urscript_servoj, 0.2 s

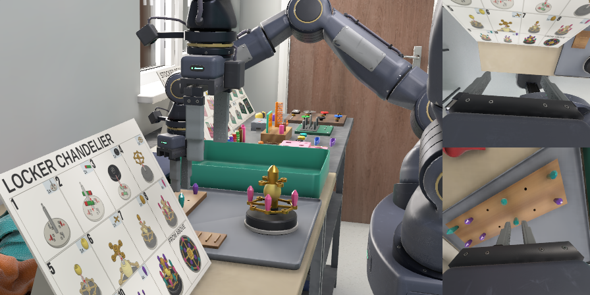R joints -2 55 0 67 -23 60 36, 603 -189 70, 0 0 -100, -37 -93 0, 23. L joints -1 6 0 99 -21 76 7, 400 280 281, 0 0 -100, 0 -100 0, 110. Torso joints 513. Base. Camera 167 1071 461, 26 -94 -22, -96 -27 2
servoj([-0.0386, 0.9648, 0.0009, 1.1739, -0.4041, 1.0507, 0.6311]) # right
rq_move(201) # right
servoj([-0.0229, 0.1095, 0.0037, 1.7292, -0.3608, 1.3285, 0.1184]) # left
rq_move(0) # left
set_torso([0.513])
set_base([0.000, 0.000, 0.0000])

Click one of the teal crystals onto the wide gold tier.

servoj([-0.0305, 0.9925, -0.0043, 1.1777, -0.4075, 1.0175, 0.6333]) # right
set_base([0.000, 0.000, 0.0001])
